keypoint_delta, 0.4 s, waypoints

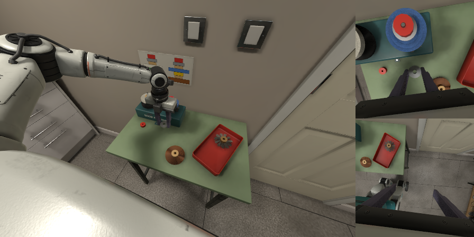R 383 173 34, 0 100 0, 93 0 -38, 128. L -71 472 395, 0 100 0, 95 0 -32, 42. Base. Head 22 48. Camera 546, 0 74 67, 100 0 0

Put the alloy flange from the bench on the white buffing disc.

R500500500 L436389601490501502509500495 B500500500
